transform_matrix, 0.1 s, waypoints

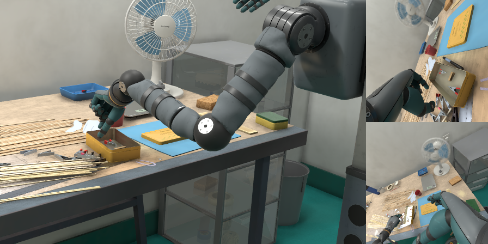R 406 -59 429, 6 84 -55, 84 -33 -42, 96, tips 15 -12 123, 21 106 124, 4 106 125, -13 107 122, -28 104 102. L 513 345 81, 39 25 -89, -80 57 -19, 20, tips 15 -22 125, 15 -70 125, 6 -44 74, -10 -40 66, -21 -39 59. Camera -729 1229 584, 69 -66 -30, -67 -74 6
right matrix: 0.536 0.842 0.056 0.406 0.436 -0.333 0.836 -0.059 0.722 -0.424 -0.546 0.429; gripper: 0.096; thumb: 0.015 -0.012 0.123; index: 0.021 0.106 0.124; middle: 0.004 0.106 0.125; ring: -0.013 0.107 0.122; little: -0.028 0.104 0.102
left matrix: -0.461 -0.799 0.386 0.513 -0.782 0.571 0.249 0.345 -0.420 -0.187 -0.888 0.081; gripper: 0.020; thumb: 0.015 -0.022 0.125; index: 0.015 -0.070 0.125; middle: 0.006 -0.044 0.074; ring: -0.010 -0.040 0.066; little: -0.021 -0.039 0.059

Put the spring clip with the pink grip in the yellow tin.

right matrix: 0.536 0.842 0.057 0.406 0.436 -0.334 0.836 -0.059 0.723 -0.423 -0.546 0.428
left matrix: -0.646 -0.598 0.474 0.510 -0.578 0.790 0.208 0.366 -0.499 -0.140 -0.856 0.075; gripper: 0.015; thumb: 0.015 -0.027 0.124; index: 0.015 -0.067 0.125; middle: 0.006 -0.044 0.073; ring: -0.010 -0.040 0.065
